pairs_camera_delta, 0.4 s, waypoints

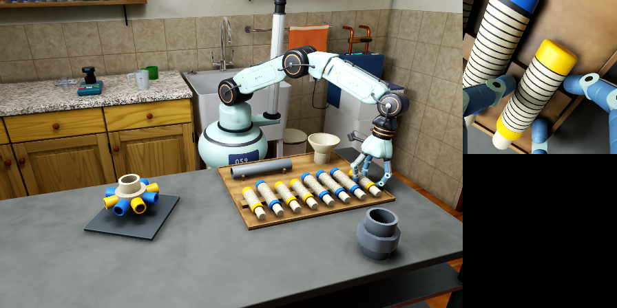R 436 82 1094, -18 91 38, 95 5 32, 56, tips 0 -36 147, 31 18 147, -31 18 146. Base. Camera 594, -2 -90 -44

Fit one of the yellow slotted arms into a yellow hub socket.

position x=-1 y=+1 z=+1 rotation rx=-0.5 ry=-0.9 rz=+2.0 grip=-25 thumb thumb_x=+0 thumb_y=+13 thumb_z=+0 index index_x=-12 index_y=-6 index_z=+0 middle middle_x=+10 middle_y=-6 middle_z=+0 | base forward=+0 left=+0 turn_left=+0.0
